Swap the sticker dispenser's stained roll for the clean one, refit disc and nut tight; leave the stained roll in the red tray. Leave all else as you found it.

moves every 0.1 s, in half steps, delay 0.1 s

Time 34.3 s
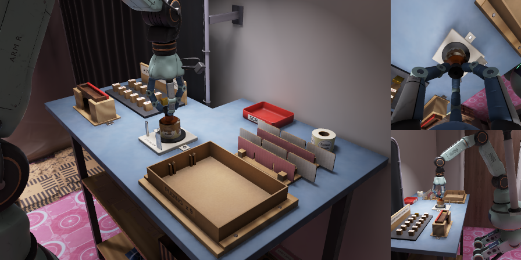C529 R482598461500600500431500428026t500479646i518511646m481511646e445494394

R500500500500582500500t500496500i504502500m496502500
R500500500500598500500
R500500500500598500500
R500500500500600500500t500498500i501501500
R500500500500600500500m499500500
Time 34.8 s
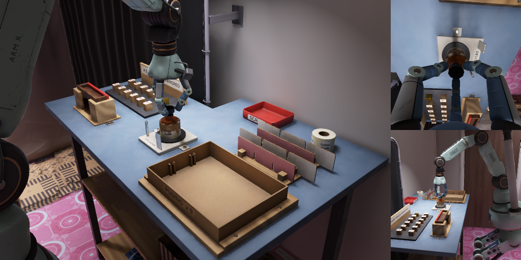C529 R482598461500600500401500490035t500475646i522513646m478513647e445493394

R500500500500596500500t500498500i501501500
R500500500500598500500
R500500500500600500500i501501501
R500500500499598502500
R500500500499598502500
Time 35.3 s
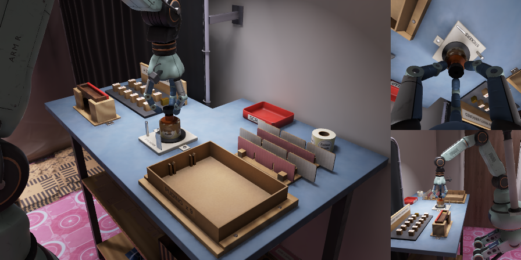C529 R482598461500600501440500580038t500473646i524514646m477513647e445493394

R500500500500598500500
R500500500500598500500
R500500500500598500500t500504501i495497500m504498500
R500500500500600500500
R500500500500592500500t500504500i495497500m504498500
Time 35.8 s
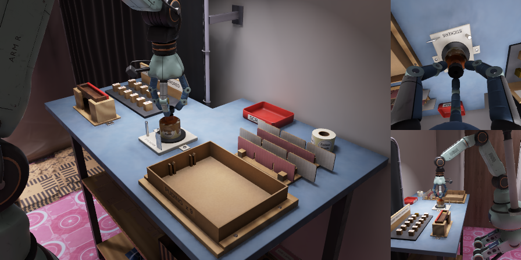C529 R482598461500600501529499596035t500474647i522513647m478513647e445493394

R500500500499556502500t500506500i495497500m504498500
Rt500505498i494496497m505497498
R500500500500502500500t500511496i486493493m513492494
Rt500516492i479489488m519488489
R500500500500494500500t500516492m519488488
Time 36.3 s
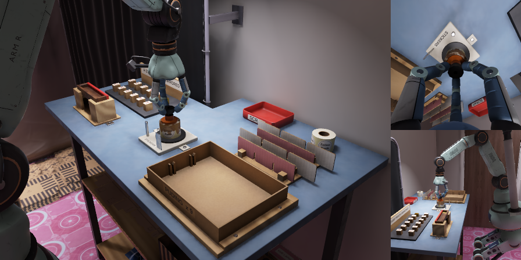C529 R482598461500600500559500580027t500478647i519510647m481511647e445493394

R500500500500458500500m519488489
R500498500500418500500
R500498500500402500500
R503498499500402500500
R503498499500400500500
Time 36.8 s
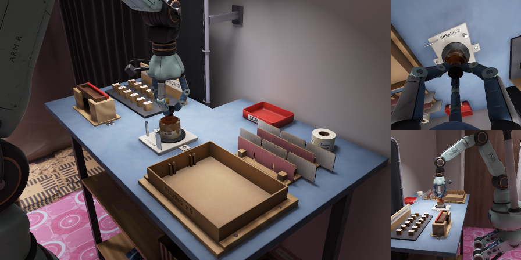C529 R481598461500600500503500600025t500479646i517511646m481510646e445494394

R502498501501400498500
R502498501503398499500
R502498501500400500500
R502498501500398500500
R502498501500398500500i482487489m520490489
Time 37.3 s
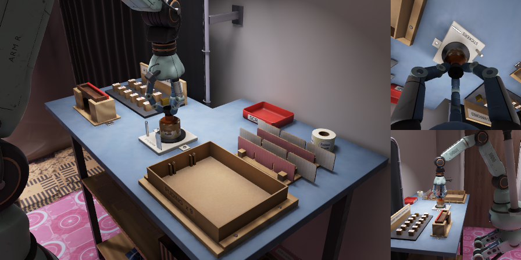C529 R482598461500600500420500560025t500479646i517511646m481510646e445493394

R502498501500402500500
R502498501500400500500
R500498500503400499500
R500496500503398499500
R502494501500398500500
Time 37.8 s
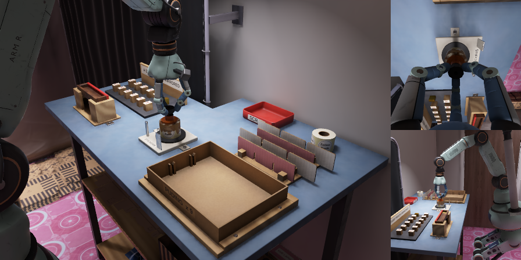C529 R482598461500600501405500470025t500479646i518511646m482510646e445493394

R500496500500404500500
R500500500500442500500
hold
hold
R500500500500500500500
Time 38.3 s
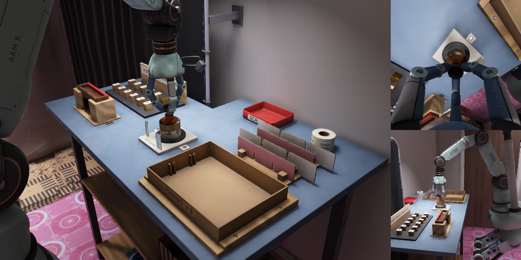C529 R482597461500600500435500424025t500479646i518510646m482510646e445493394

hold
R500498500
R500490500
R499482504
R494480521500504500500
R489482543500508500500
R484498567500512500500
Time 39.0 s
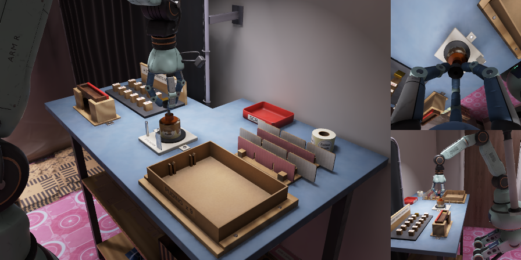C529 R481594463500600500434500425025t500479646i518510646m482510646e444493394

R480514582500514500500
R478526588500516500500
R479538584500516500500
R485556565502514501500
R489572543502514501500
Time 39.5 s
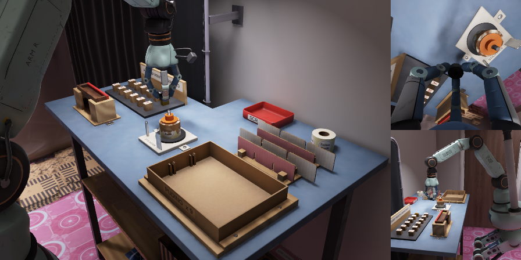C529 R476598485500600499425500434025t500479646i518510646m482510646e446503410

R496572522503514499500
R497568507501512498500
R500548500
R500530500
R500518500502500501500
